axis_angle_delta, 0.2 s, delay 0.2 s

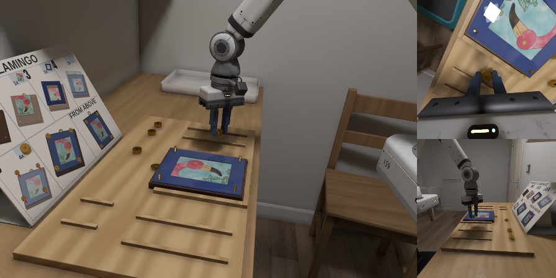R 558 -174 87, 0 0 -100, 83 56 0, 23. Camera 543 618 444, 5 -90 -44, -99 -9 8

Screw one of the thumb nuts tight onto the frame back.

position: -5.9 5.9 -1.1; rotation: 0.01 0.00 1.00 24.6; gripper: 0.0
